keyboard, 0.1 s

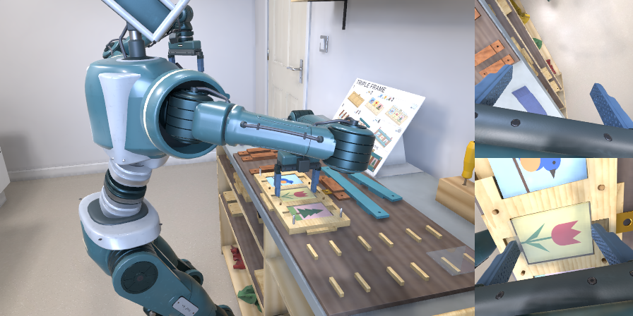R 159 471 937, -4 100 4, 97 3 22, 101. L -186 189 1306, 0 100 -1, -87 1 49, 110. Base. Camera 515, -1 36 93, 100 2 0

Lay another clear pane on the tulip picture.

R> d1 x10
